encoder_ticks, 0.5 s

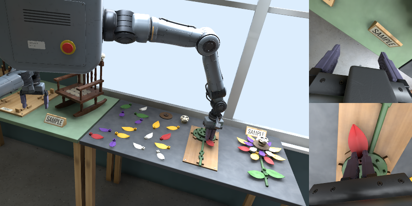R joints 54 92 -132 69 -13 22 87, 82 -751 42, 0 0 -100, 6 100 0, 13. L joints -24 16 -25 132 14 -103 15, 250 170 123, 0 0 -100, 0 -100 0, 94. Torso joints 509. Base. Camera -874 -181 739, 87 -21 -45, -17 -98 13
2661,3095,547,2834,1901,2293,3039,13,1770,2231,1769,3548,2211,871,2218,94,509,0,0,2048

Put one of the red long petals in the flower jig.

2652,3082,537,2825,1922,2295,3056,28,1770,2231,1769,3548,2211,871,2218,94,509,0,0,2048
